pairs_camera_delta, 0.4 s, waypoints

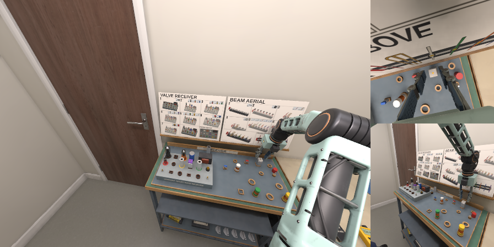R 494 207 800, 4 68 73, 98 10 -15, 42. Base. Camera 713, 0 -84 -55

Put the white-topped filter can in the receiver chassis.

position x=+0 y=+35 z=+22 grip=-9 | base forward=+0 left=+0 turn_left=+0.0
